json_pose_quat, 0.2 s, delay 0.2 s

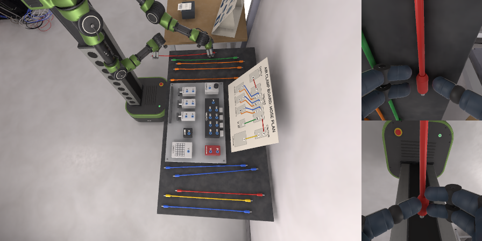R 232 41 845, -33 -11 -94, 18 -98 5, 4, tips 0 -9 127, 12 12 131, -12 12 132. L 690 61 824, 34 -8 -94, 8 100 -5, 24, tips 0 21 130, 12 -20 130, -12 -20 131. Base. Camera 610 -916 2014, -12 33 -94, 99 4 -11
{"right": {"position": [0.232, 0.041, 0.845], "rotation": [0.040, 0.981, 0.085, -0.170], "gripper": 0.004, "thumb": [0.000, -0.009, 0.127], "index": [0.012, 0.012, 0.131], "middle": [-0.012, 0.012, 0.132]}, "left": {"position": [0.690, 0.061, 0.824], "rotation": [0.173, 0.035, 0.984, -0.033], "gripper": 0.024, "thumb": [0.000, 0.021, 0.130], "index": [0.012, -0.020, 0.130], "middle": [-0.012, -0.020, 0.131]}, "base": [0.000, 0.000, 0.000]}

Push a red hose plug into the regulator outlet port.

{"right": {"gripper": 0.000, "thumb": [0.000, -0.002, 0.123], "index": [0.012, 0.005, 0.126], "middle": [-0.012, 0.002, 0.126]}, "left": {"position": [0.690, 0.061, 0.823], "gripper": 0.012, "thumb": [0.000, 0.014, 0.130], "index": [0.012, -0.014, 0.131], "middle": [-0.012, -0.013, 0.131]}}
